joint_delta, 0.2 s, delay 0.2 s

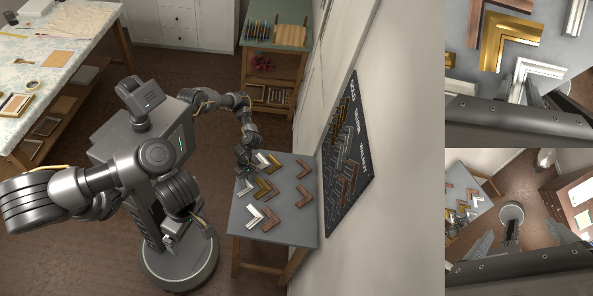R joints 163 25 -125 107 -77 61 158, 393 -233 1476, 0 0 -100, 0 -100 0, 110. L joints 14 56 -48 123 -65 -48 100, 330 317 879, 23 -11 -97, -43 -90 0, 29. Torso joints 900. Base. Camera 622 -438 2198, -31 53 -79, 87 49 -1

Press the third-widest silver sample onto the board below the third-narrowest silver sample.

L502501500503496500506471 B500500500
